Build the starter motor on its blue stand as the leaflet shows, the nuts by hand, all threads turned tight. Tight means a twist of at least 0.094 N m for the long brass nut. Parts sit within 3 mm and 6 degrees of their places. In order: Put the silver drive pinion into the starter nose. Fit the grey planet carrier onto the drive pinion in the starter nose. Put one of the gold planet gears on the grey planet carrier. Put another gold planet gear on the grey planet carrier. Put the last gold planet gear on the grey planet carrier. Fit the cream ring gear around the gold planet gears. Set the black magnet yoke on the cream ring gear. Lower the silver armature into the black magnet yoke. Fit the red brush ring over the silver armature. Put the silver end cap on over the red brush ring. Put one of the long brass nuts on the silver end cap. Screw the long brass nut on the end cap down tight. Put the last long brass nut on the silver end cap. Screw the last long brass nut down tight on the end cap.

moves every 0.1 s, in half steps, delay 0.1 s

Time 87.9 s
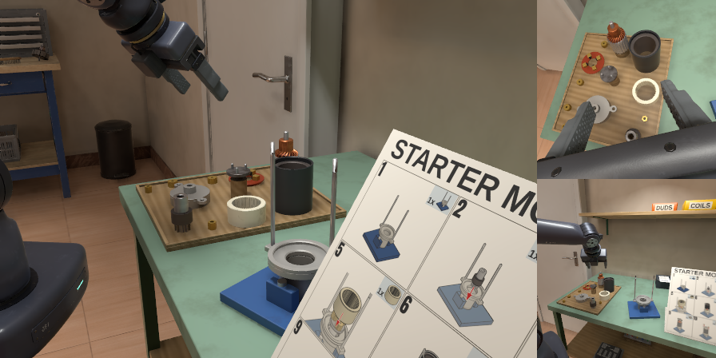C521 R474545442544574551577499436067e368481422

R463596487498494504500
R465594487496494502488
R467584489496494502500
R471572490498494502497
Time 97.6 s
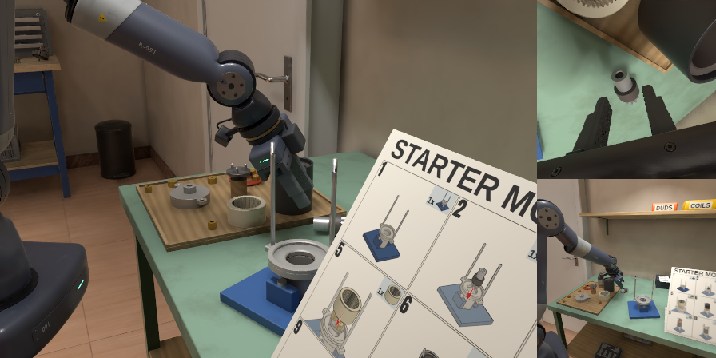C521 R517583442550586513515477596037e420485424

hold
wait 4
R498498498
hold
hold
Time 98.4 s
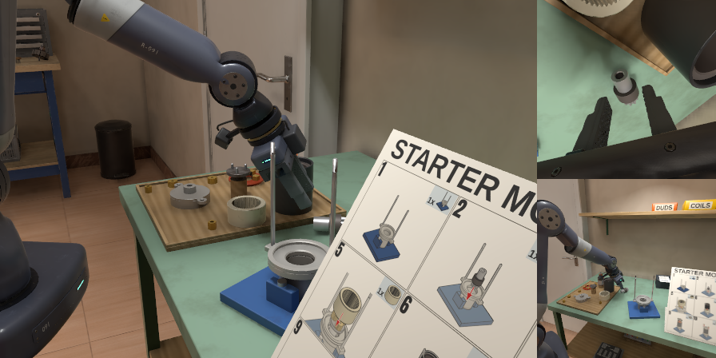C521 R517583442550586513514477596037e420485424

hold
R500504498
R502512500
R504524502
R508532501500498498500
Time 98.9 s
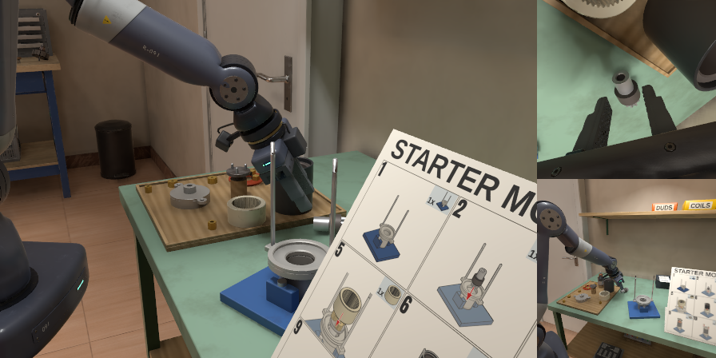C521 R518586442550586513514477596037e422486424

R508536501
R508536501500500498497
R508532503
R506526501
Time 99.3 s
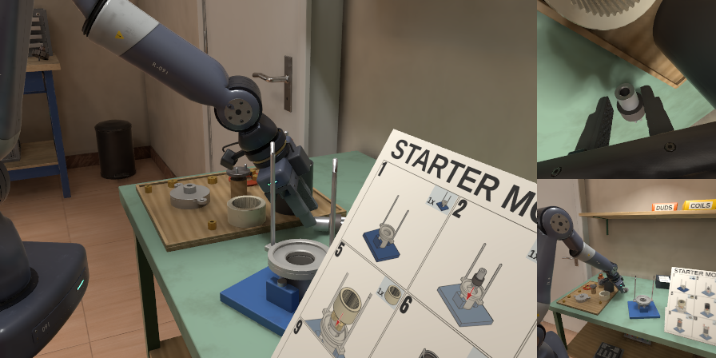C521 R520594443550585513513477597034e428488425

R504516500
R502508500
R500502500
hold
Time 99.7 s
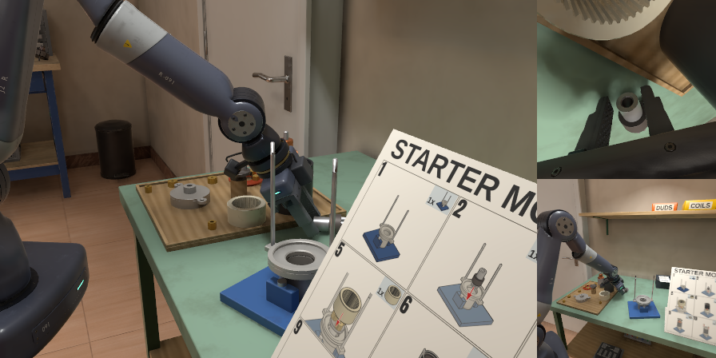C521 R521596443550585513513477597034e430489426

R498498498500500500466
hold
hold
hold
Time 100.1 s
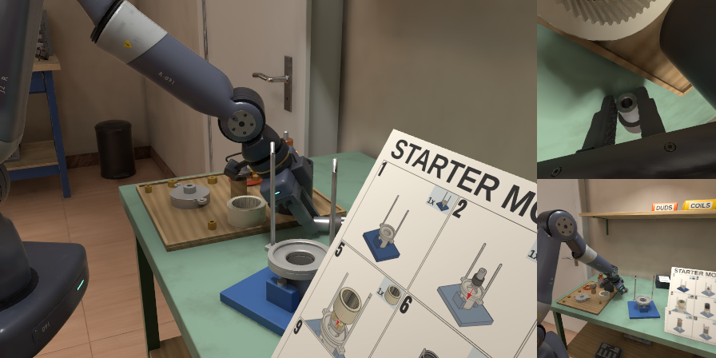C521 R521596443550585513513477597024e430489426

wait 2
R500492500
R500484498
R498470498
R498460498
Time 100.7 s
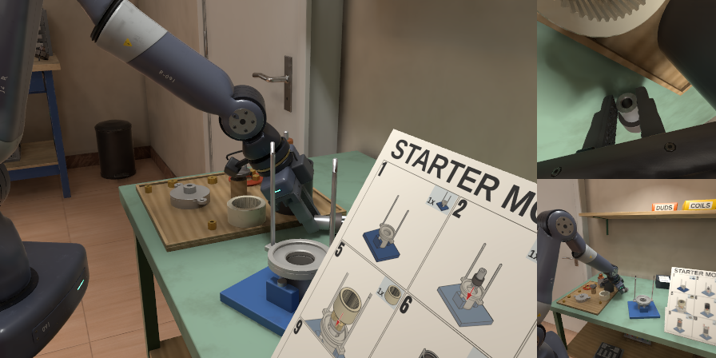C521 R521595443550586513513477597023e429489426

R498452500
R498450498
R498452498
R498456498
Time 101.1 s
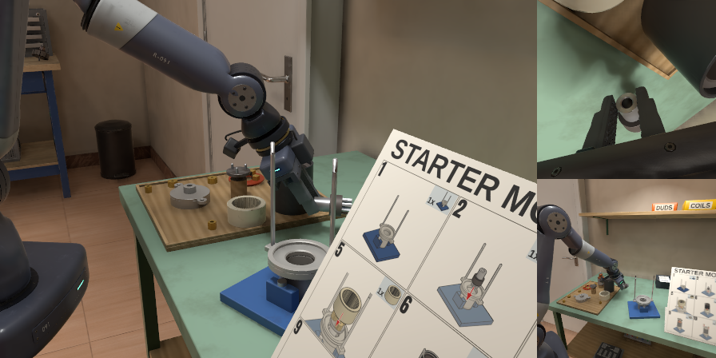C521 R521586443550586513513477597023e424486425

R498468500
R500478500
hold
R500494498
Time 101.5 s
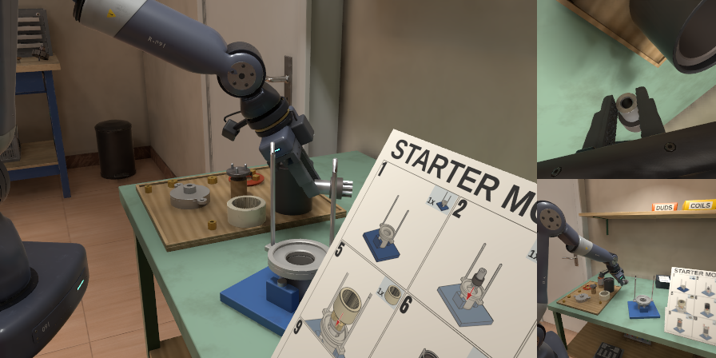C521 R521579443550586513513477597023e420485424

hold
hold
R497496494500504502500
R499492490500508504500
R501488484503516508500
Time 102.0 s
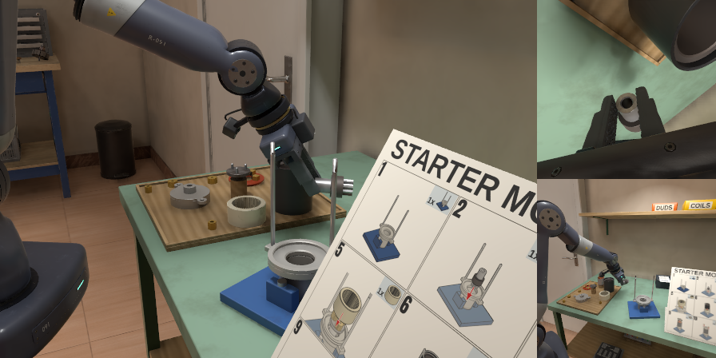C521 R521579443550586513514477596023e420485424

R500484478503522512500
R500482474503528516500
R502480472506530518500
R504480472506530518500
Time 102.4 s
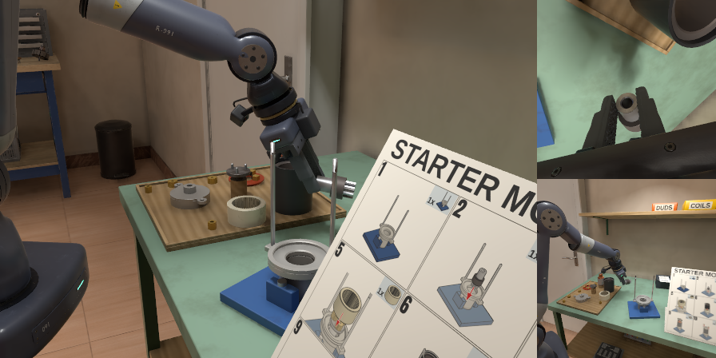C521 R521576438543590507532478592023e421485424

R502478472508532517500
R502478472510532517500
R502478474510530517500
R502478474510530517500
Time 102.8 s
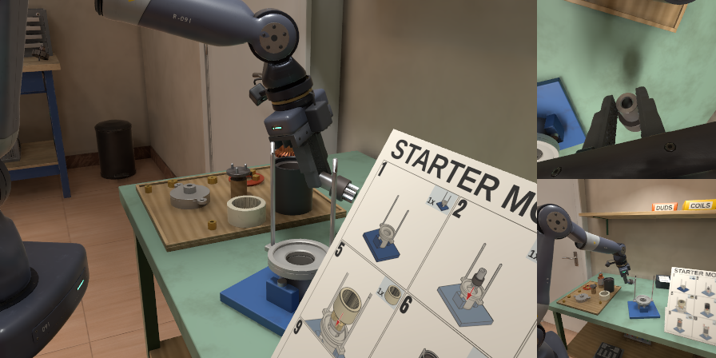C521 R522572432531595504555479580023e425487423

R502478474511530515500
R502478474511530515500
R502478474513530515500
R502478476513530513500
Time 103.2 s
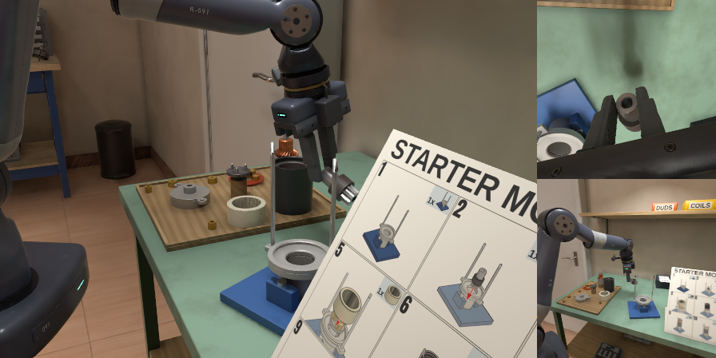C521 R523567426518598506577482561023e431490420

R502476476515530513500
R504476476515530513500
R504476476515530511500
R504478476517530509500
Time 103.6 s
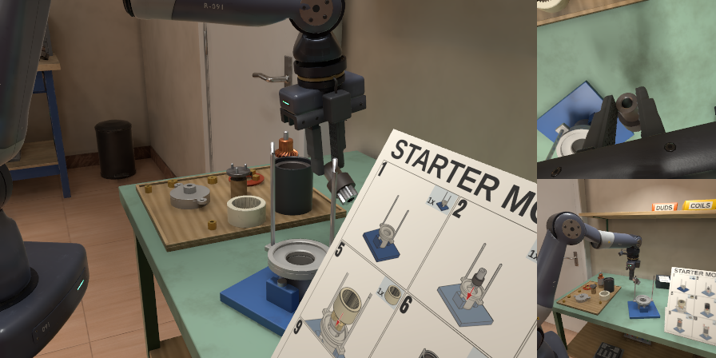C521 R524563422511598514589484543023e434492417

R502476478519530508500
R500476476519530508500
R496476476519528506500
R492476479519530506500
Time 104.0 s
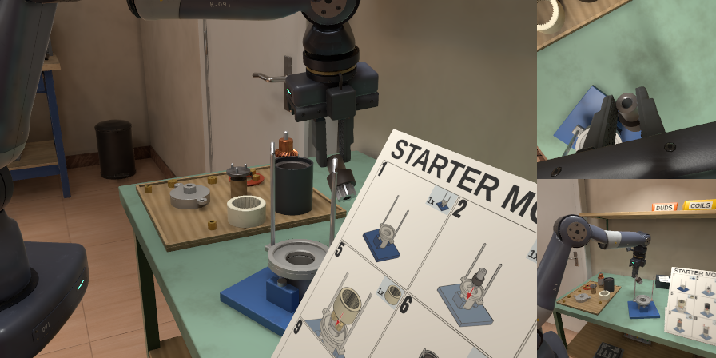C521 R524558416508596526598487516023e436493412

R488474479521530506500
R484474477520530504500
R484474477520530502500
R484474477520530500500
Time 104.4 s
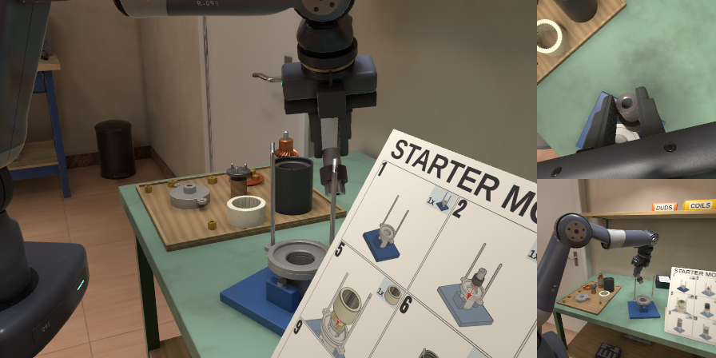C521 R522554412511592537599490495023e434492409

R484476477522530500500
R484474477522532500500
R486472477520532498500
R486474477520530496500
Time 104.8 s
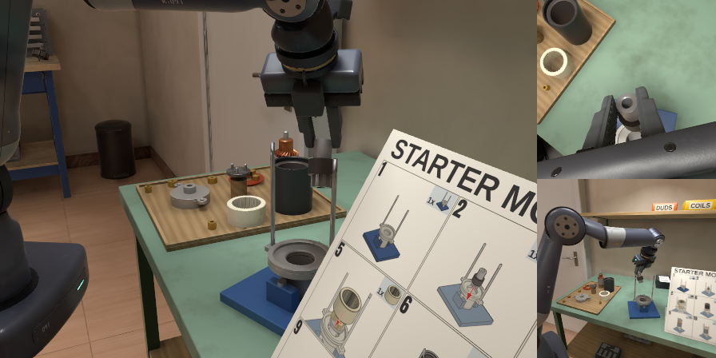C521 R519548407522584549594494467023e426489405

R486474475522530494500
R488474475521530492500
R488474475519530490500
R488474475519530490500
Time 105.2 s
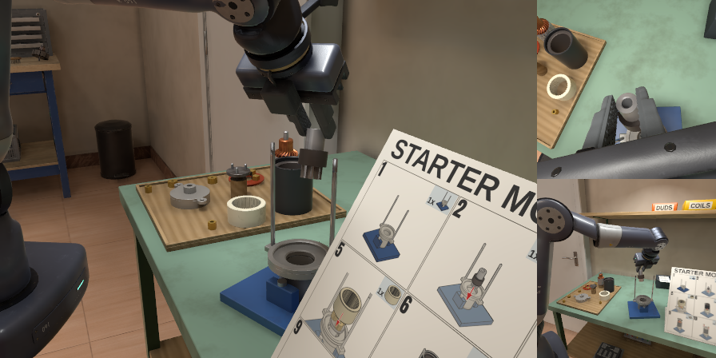C521 R517543402538574555584497446023e418485405

R488472475519530490500
R488472473517530488500
R488474473515530487500
R488478473515528487500
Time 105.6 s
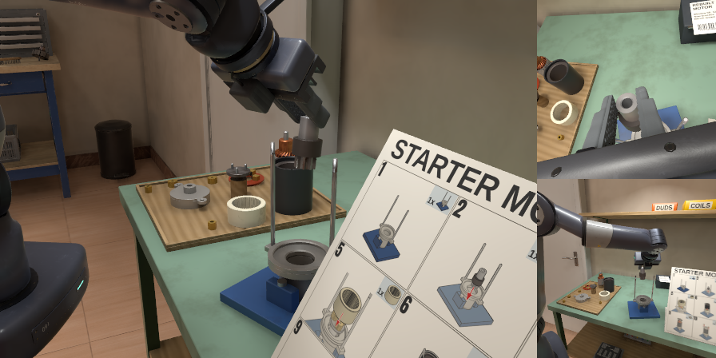C521 R515537396557563553569499428023e409482406

R490484475513526487500
R492502481509520489500
R495520486507514491500
R497540494504508496500
